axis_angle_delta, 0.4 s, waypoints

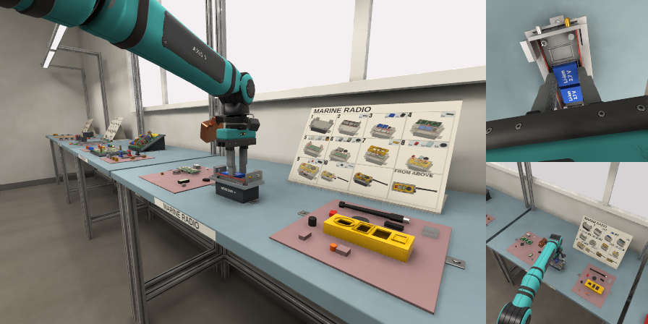R 671 232 74, 0 0 -100, -100 -7 0, 33. Camera 277 -254 216, 64 75 -18, 76 -65 -1

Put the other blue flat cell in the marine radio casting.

position: -0.1 0.0 -0.2; gripper: 4.3
